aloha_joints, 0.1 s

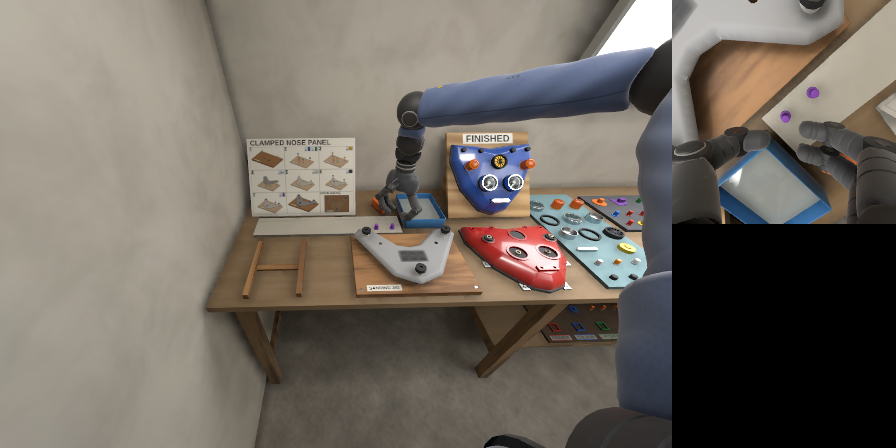R joints 117 45 -124 100 -73 16 107, 783 -350 74, -1 0 -100, 81 58 -1, 31, tips 0 -28 158, 15 26 160, -15 27 160. Torso joints 621. Base. Camera 142 -20 598, 76 -13 -64, -17 -99 0
[2.038, 0.780, -2.167, 1.752, -1.267, 0.272, 1.863, 0.21, 0.000, -0.028, 0.158, 0.015, 0.026, 0.160, -0.015, 0.027, 0.160, 0.621, 0.000, 0.000, 0.000]

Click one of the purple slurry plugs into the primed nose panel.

[2.030, 0.782, -2.163, 1.751, -1.258, 0.265, 1.864, 0.20, 0.000, -0.028, 0.158, 0.015, 0.026, 0.160, -0.015, 0.027, 0.160, 0.622, 0.000, 0.000, 0.001]
